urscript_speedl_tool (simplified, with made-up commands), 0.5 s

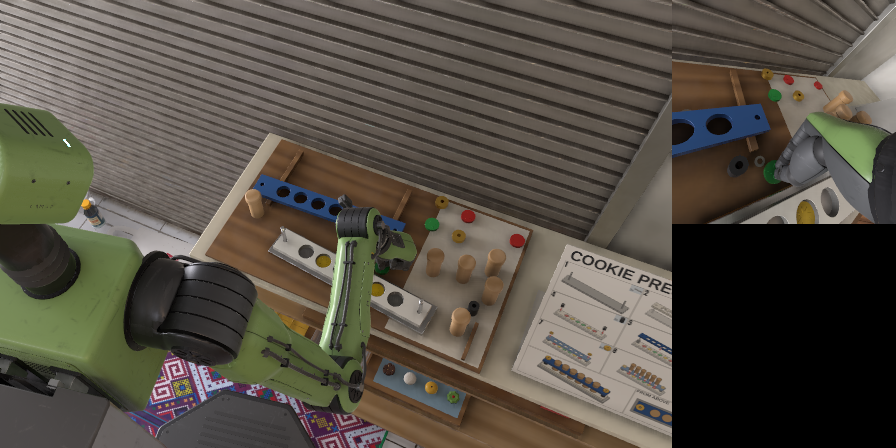R 58 1179 624, -19 98 -5, 94 20 26, 0, tips 14 37 125, 18 48 124, 6 43 73, -10 40 65. Base. Camera 1210, -4 85 52, 100 4 0

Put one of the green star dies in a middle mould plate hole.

speedl(in_tool([0.005, 0.049, -0.010, 0.00, 0.04, 0.23]), a=5)
rq_move(255)
set_thumb([0.001, 0.011, -0.004])
set_index([0.002, -0.008, -0.003])
set_middle([0.000, 0.000, -0.006])
set_ring([0.000, 0.000, -0.004])
set_base([0.000, 0.000, 0.000])
